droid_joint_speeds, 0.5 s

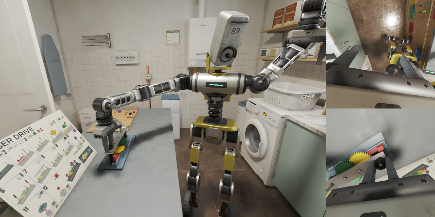R joints 80 37 -66 37 -109 94 -98, 583 -417 107, 0 0 -100, 100 10 0, 26. L joints 24 141 12 103 149 -110 19, 229 332 466, 0 0 -100, 0 -100 0, 110. Torso joints 465. Base. Camera 1071 85 507, -87 -39 -32, -40 92 -3

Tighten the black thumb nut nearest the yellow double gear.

[-0.01, -0.03, 0.07, -0.04, -0.06, 0.02, 2.04, 1.00, 0.00, 0.00, 0.00, 0.00, 0.00, 0.00, 0.00, 0.00, 0.000, 0.000, 0.000, 0.000]
